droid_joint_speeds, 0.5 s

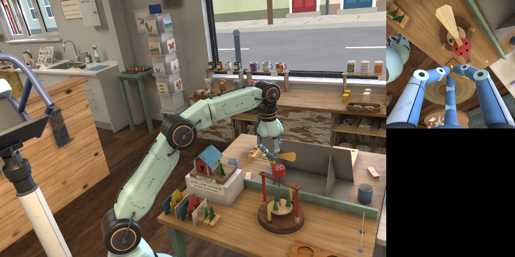R joints 118 42 50 3 91 40, -297 -545 343, -6 2 -100, -93 -36 5, 9, tips 0 -10 146, 12 7 146, -11 7 146. Torso joints 282. Base. Camera -805 407 987, 62 -66 -42, -76 -63 -14

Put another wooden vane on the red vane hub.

[0.00, -0.02, 0.02, 0.00, -0.01, 0.00, 1.00, 0.000, 0.000, 0.000, 0.000, 0.000, 0.000, 0.000, 0.000, 0.000, 0.000, -0.140, -0.048, 0.232]
